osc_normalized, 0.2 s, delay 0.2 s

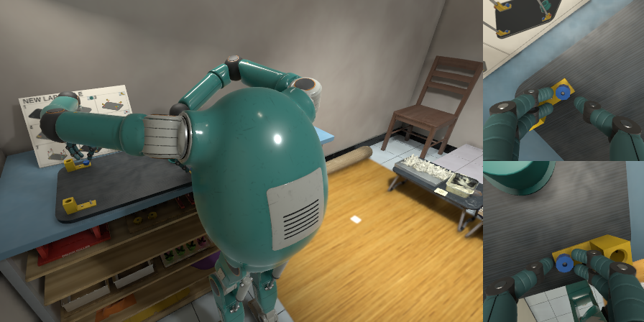R 284 92 890, 0 -8 -100, -26 -96 8, 26, tips 0 -23 145, 12 18 146, -12 22 147. L 581 449 912, 0 8 -100, -65 -75 -7, 27, tips 0 23 145, 12 -21 147, -12 -21 147. Base. Camera -548 377 1466, 72 -44 -54, -53 -85 -1

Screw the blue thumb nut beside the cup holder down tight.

[0.003, 0.002, 0.003, -0.002, 0.000, -0.044, 0.72, 0.000, 0.006, 0.000, 0.000, -0.011, 0.001, 0.000, -0.006, 0.000, 0.000, 0.000, 0.000, 0.000, 0.000, 0.000, 0.57, 0.000, 0.000, 0.000, 0.000, 0.000, 0.000, 0.000, 0.000, 0.000, 0.000, 0.000, 0.000]
